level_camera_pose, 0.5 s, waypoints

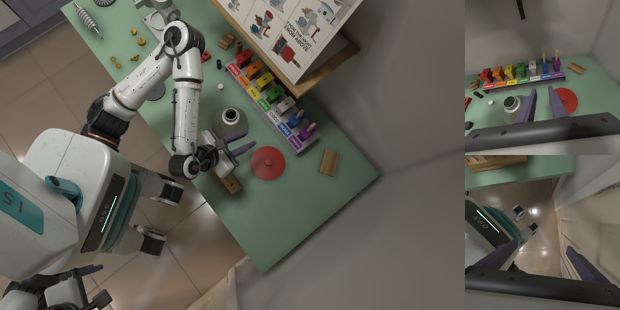R -286 735 -159, 0 100 0, 37 0 -93, 128. L 47 890 259, 63 63 45, 58 0 -81, 30. Camera 1063, 0 97 23, 100 0 0
R429684210500600500537500407128 L512722315563563545558500419030

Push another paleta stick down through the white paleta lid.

L488728303560564548562501422030
